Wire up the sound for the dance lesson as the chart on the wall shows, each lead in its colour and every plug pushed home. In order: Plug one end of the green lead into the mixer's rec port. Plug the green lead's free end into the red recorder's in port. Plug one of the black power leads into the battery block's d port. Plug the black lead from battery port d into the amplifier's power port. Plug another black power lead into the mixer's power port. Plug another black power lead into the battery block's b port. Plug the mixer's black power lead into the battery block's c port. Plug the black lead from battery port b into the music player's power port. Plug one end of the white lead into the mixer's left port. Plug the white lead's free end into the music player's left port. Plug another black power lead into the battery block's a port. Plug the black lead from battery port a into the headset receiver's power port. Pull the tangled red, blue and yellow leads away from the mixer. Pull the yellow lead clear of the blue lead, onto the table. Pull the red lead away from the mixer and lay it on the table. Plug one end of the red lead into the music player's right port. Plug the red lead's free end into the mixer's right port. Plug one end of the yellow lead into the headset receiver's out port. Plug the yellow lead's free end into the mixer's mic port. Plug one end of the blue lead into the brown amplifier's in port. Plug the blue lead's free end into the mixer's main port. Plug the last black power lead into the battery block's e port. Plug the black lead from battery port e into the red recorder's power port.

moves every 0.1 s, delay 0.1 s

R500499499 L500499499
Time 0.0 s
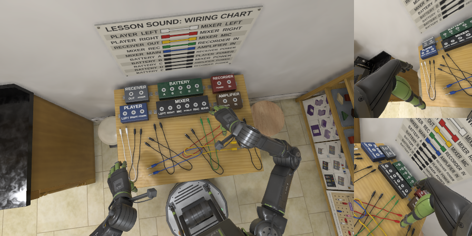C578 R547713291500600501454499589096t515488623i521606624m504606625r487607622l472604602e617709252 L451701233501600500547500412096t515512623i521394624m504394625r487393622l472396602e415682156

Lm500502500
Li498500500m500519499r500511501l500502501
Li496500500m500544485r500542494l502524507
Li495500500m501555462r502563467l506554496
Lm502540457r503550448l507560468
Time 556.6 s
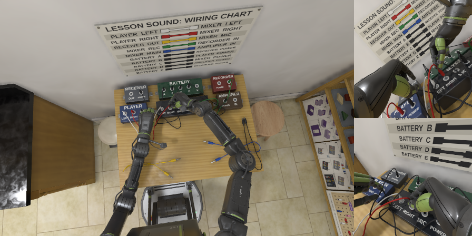C578 R492756324441579481470500595000t515539625i517554626m507544566r490543558l478541553e568710246 L467750311507579561491562422006t515468624i515438625m506456574r490460566l478461560e436754195

R499502499
R500502499
R501502500
R500501500
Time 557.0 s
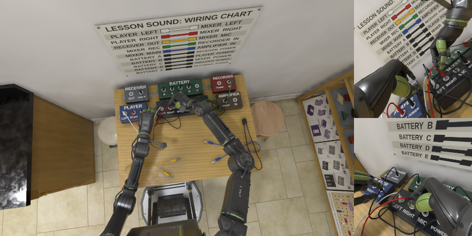C578 R492758324441579481470500595000t515539625i517554626m507544566r490543558l478541553e567710246 L467750311507579561491562422006t515468624i515438625m506456574r490460566l478461560e436754195

hold
Ri501489496
hold
hold
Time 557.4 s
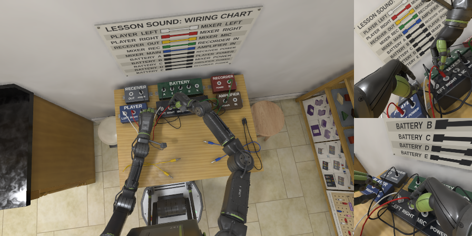C578 R492758324441579481470500595000t515539625i517554626m507544566r490543558l478541553e567711246 L467750311507579561491562422006t515468624i515438625m506456574r490460566l478461560e436754195

R500503499t501510497m500500501r500499501l501499501
R500505499
R500507498m500499502r500499502l501499501
R500509498l500500501
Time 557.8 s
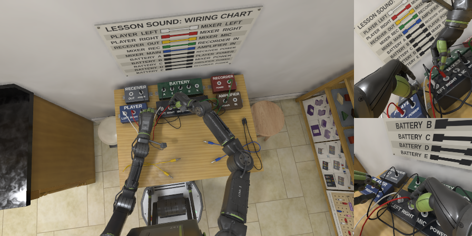C578 R493759324441579482470500595000t515539625i517554626m507544566r490542559l479540553e566711246 L467750311507579561491562422006t515468624i515438625m506456574r490460566l478461560e436754195

R500509499
R500510498
R500512497
R500514497t501512496i502486495m500501499r500500499
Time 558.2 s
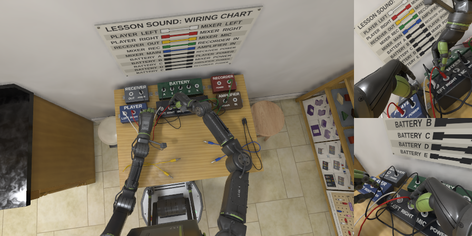C578 R493760325440578482470499595000t515539625i517554626m507543568r490541560l478540554e565712246 L467750311507579561491562422006t515468624i515438625m506456574r490460566l478461560e436754195

R500516497t501513496i502485495l501500499
R500514497t501514495i502484494m500501498r500501498
Rt501516495i502483494m500500498r500501498l500501498
R499513496t501517494i502482493m500500498r500501498
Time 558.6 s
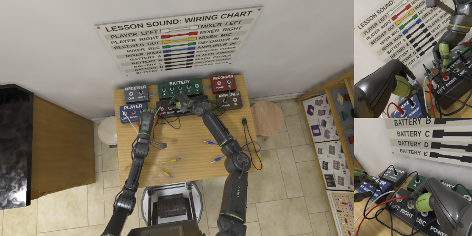C578 R493762325440578482470499596000t516539625i518553626m507544566r490542559l479540554e565714245 L467750311507579561491562422006t515468624i515438625m506456574r490460566l478461560e436754196

R499513496
Rt500518494m500501498r500501498l500501499
hold
R499512496 L499498500
R499508496 L498494499499501500500
R499504496i501483493 L497491498498502500500e487498506
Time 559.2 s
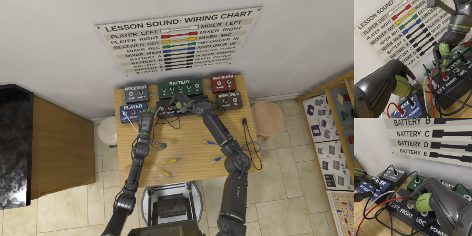C578 R493762325440578482470499596000t516539625i518553626m507545563r490543556l478542551e564714245 L467749311507579561491562422006t515468624i515438625m506456574r490460566l478461560e436754196

R499502496t500510496i500490496m500499503r500499502l501499501 L495490496498503499500e480497508
R499500496t500497499i499503499m500500506r500499504l501498505 L494489494497504498500e476495508
R500500497t501489500i499512500m500498508r500498505l501498507 L493489491495505498500e470492509
R500498498t501488500i499512499m499499508r500499504 L493489490494506498500e465489511
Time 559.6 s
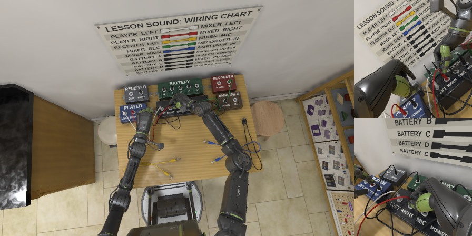C578 R493761325441579482470500595000t515539624i516555626m507545566r490542558l478541553e565713245 L465746310511581558489559420006t515468624i515438625m506456574r490460566l478461560e428753198

R503493499m500498504l500499504 L491490489494507497500e462487511
R506488500t500497500i499503500m500500502r500500502l500500501 L489490488493508497500
R509484502m500500501r500500502l500500501 L488491487491509497500
R511482502t500504500i500496500r500499504 L487491486490510497500
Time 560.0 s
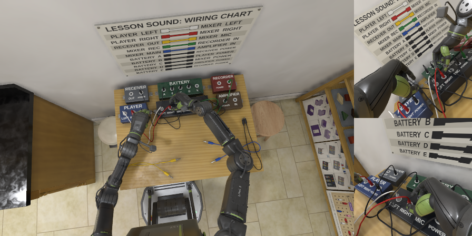C578 R494760325441579481470500595012t515528624i515566625m507543573r490541563l478539559e567712245 L462742305519585549483552416006t515468624i515438625m506456574r490460566l478461560e413748202

R512481497501498498500t500507499i501496499r500499502e510488501 L487492486490510497500
R512478491501496497500t500501500i500498500r500499502e515485499 L488493486491510497500
R518476484502494495500t500505499i500495499m500500499r500500499l501500499 L488494486490510497500
R526475478503491493500t500499500i499500500m500501500r500500501l501500500 L487494486490510498500
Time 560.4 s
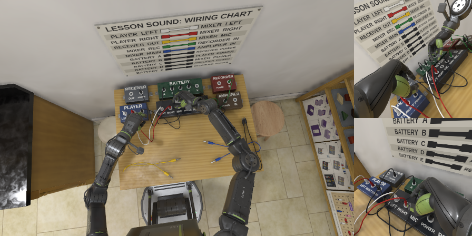C578 R499752324444580481467500595006t515532624i516563625m506543574r490540566l478539560e572707245 L457739299529590533472541413006t515468624i515438625m506456574r490460566l478461560e402742204

R533474473504489491500t500506499i501495499m500500499r500500499l500500499 L488494486490510499500
R537473470505488490500t500498501i500501501m500500501r500500501l500500501 L488495486490510499500
R539475468506487489500 L488495487490510499500
R540476467506486489500 L488496487489510499500
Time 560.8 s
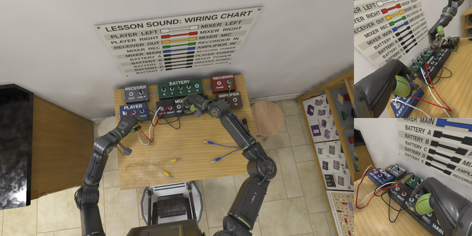C578 R514741313458588479454499589001t515535624i516560625m506543574r490540565l479539559e587700239 L452737293534593514460528413006t515468624i515438625m506456574r490460566l478461560e395737206

R540477466506486490500 L489495487490510499500
R540478466507486490500e529483473 L488496487490509500500
R540479466508486490500 L489496487491509501500
R541479466508486491500 L490496488492508501500
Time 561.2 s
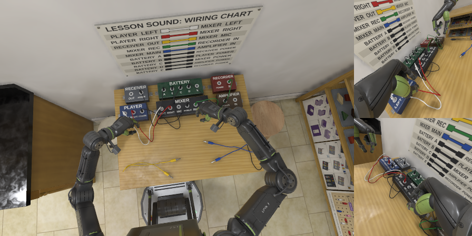C578 R532732299476595482437499578006t515532625i516561626m506543574r490540566l479539560e601693228 L447736286536593495448516416006t515468624i515438625m506456574r490460566l478461560e391732208

R541481466508486491500 L491498489492507500500
R540481466508487491500 L492498491493507500500
R536483469508488493500 L493498492494506501500
R531485473507489494500 L494498493495505501500
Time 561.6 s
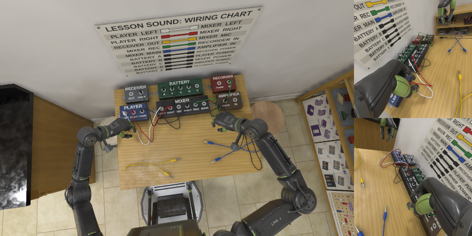C578 R550724285492599491423500564006t515532625i516561626m506543574r490540566l479539560e612687212 L443735281534592480438506422006t515468624i515438625m506456574r490460566l478461560e390728210

R525489479506491495500 L495498494496504500500
R517492484504494497500 L496499495497503500500
R508495491 L497499497
R502497497500499499500
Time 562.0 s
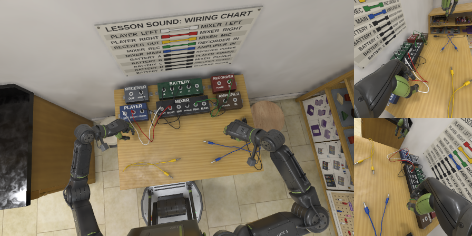C578 R562720276500600500415499553006t515532625i516561626m506543574r490540566l479539560e617684200 L442734279532591472433501425006t515468624i515438625m506456574r490460566l478461560e389726211

hold
hold
hold
L499499498
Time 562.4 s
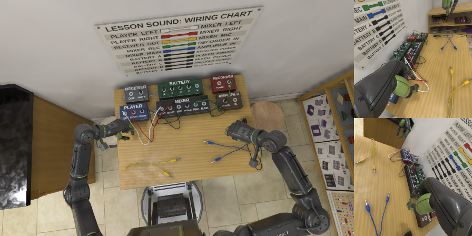C578 R562719275500600500415500553006t515532625i516561626m506543574r490540566l479539560e617684200 L441734279532591472433500426006t515468624i515438625m506456574r490460566l478461560e389726211

B504496500
B513487500
B522477500
B526471500
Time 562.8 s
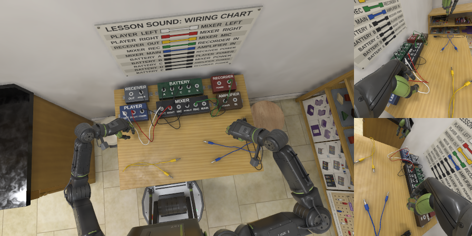C578 R564718278501600501415500553006t515532625i516561626m506543574r490540566l479539560e619684202 L443734281532591473433501426006t515468624i515438625m506456574r490460566l478461560e391726214

B524474500
B515484500
L496497494500500500500
hold
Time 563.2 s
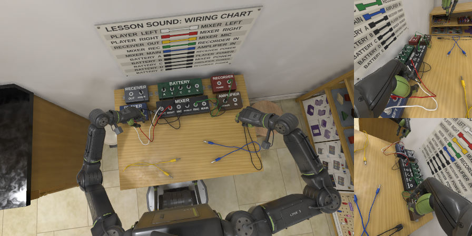C578 R576721291500600499415500553006t515532625i516561626m506543574r490540566l479539560e628684213 L454735294531591471433499426006t515468624i515438625m506456574r490460566l478461560e400726225

hold
hold
hold
hold
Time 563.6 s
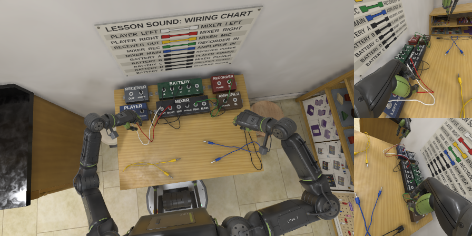C578 R572718287501600501415500553006t515532625i516561626m506543574r490540566l479539560e628684213 L451734291532591472433500426006t515468624i515438625m506456574r490460566l478461560e400726224

hold
hold
hold
hold
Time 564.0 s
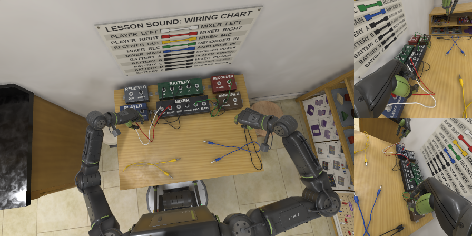C578 R573719289500600500415500553006t515532625i516561626m506543574r490540566l479539560e628684213 L452734292531591472433500426006t515468624i515438625m506456574r490460566l478461560e400726225

L503500496502505502500
L507502493505510504500
R500500500 L510503488507515506500
L511504484509519507500
